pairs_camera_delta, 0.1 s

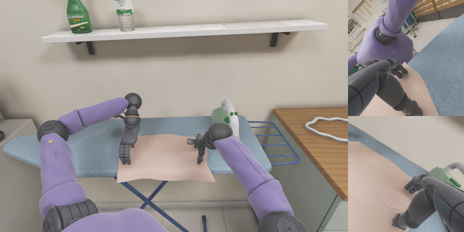R 95 144 774, -16 83 54, 4 -54 84, 69, tips 17 3 105, 26 88 106, 7 88 106. L -175 146 798, 5 86 50, 6 -51 86, 78, tips 17 8 105, 26 -86 106, 7 -86 106. Camera 1420, -5 -86 -51

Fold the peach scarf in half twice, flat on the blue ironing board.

R: position x=+0 y=+3 z=+2 rotation rx=-0.1 ry=+0.0 rz=-0.1 grip=-38 thumb thumb_x=+1 thumb_y=+30 thumb_z=-3 index index_x=+0 index_y=-22 index_z=+0 middle middle_x=+0 middle_y=-13 middle_z=+1 | L: position x=+0 y=+3 z=+3 rotation rx=+0.2 ry=-0.1 rz=-0.1 grip=-49 thumb thumb_x=+1 thumb_y=-39 thumb_z=+0 index index_x=+0 index_y=+26 index_z=-2 middle middle_x=+0 middle_y=+14 middle_z=+0
